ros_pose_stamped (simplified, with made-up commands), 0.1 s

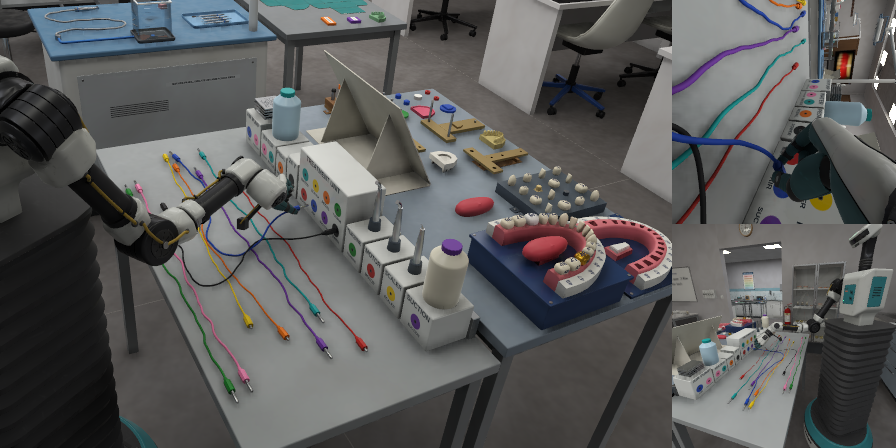R 634 -274 54, 63 -32 -70, 46 89 0, 1, tips 14 36 124, 16 59 126, 7 45 63, -10 43 56, -22 42 51. Base. Camera -599 -1053 1022, 73 38 -57, 52 -85 9
pose: {position: {x: 0.6339, y: -0.2741, z: 0.0545}, orientation: {x: 0.216, y: 0.898, z: -0.091, w: 0.373}}
gripper: {position: 0.0007}
thumb: {thumb_x: 0.0144, thumb_y: 0.0362, thumb_z: 0.1241}
index: {index_x: 0.0156, index_y: 0.0588, index_z: 0.1259}
middle: {middle_x: 0.0068, middle_y: 0.0451, middle_z: 0.0628}
ring: {ring_x: -0.0102, ring_y: 0.0431, ring_z: 0.0558}
little: {little_x: -0.0219, little_y: 0.0420, little_z: 0.0508}
base: {forward: 0.0000, left: 0.0000, turn_left: 0.000}

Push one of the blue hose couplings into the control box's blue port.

pose: {position: {x: 0.6388, y: -0.2749, z: 0.0505}, orientation: {x: 0.216, y: 0.898, z: -0.091, w: 0.372}}
gripper: {position: 0.0000}
thumb: {thumb_x: 0.0184, thumb_y: 0.0572, thumb_z: 0.1161}
index: {index_x: 0.0196, index_y: 0.0368, index_z: 0.1169}
middle: {middle_x: 0.0068, middle_y: 0.0452, middle_z: 0.0627}
ring: {ring_x: -0.0103, ring_y: 0.0434, ring_z: 0.0556}
little: {little_x: -0.0215, little_y: 0.0420, little_z: 0.0507}
base: {forward: -0.0001, left: 0.0000, turn_left: 0.000}
